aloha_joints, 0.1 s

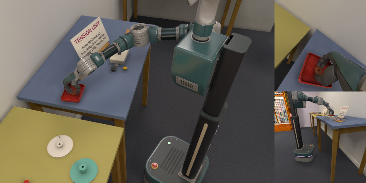R joints 79 -17 -94 59 46 -69 72, 568 295 899, -1 0 -100, 97 23 -1, 24, tips 15 26 124, 24 65 126, 6 66 125, -10 42 59, -22 41 53. Torso joints 697. Base. Camera -176 835 1798, 37 -59 -72, -84 -55 1
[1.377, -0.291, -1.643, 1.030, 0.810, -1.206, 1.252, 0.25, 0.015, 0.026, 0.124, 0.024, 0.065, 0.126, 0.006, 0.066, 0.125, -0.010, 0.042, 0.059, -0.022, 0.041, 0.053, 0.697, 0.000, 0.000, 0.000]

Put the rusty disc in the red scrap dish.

[1.378, -0.293, -1.643, 1.027, 0.810, -1.209, 1.255, 0.10, 0.016, 0.031, 0.123, 0.023, 0.061, 0.125, 0.006, 0.064, 0.125, -0.010, 0.042, 0.058, -0.021, 0.041, 0.053, 0.697, 0.000, 0.000, 0.000]
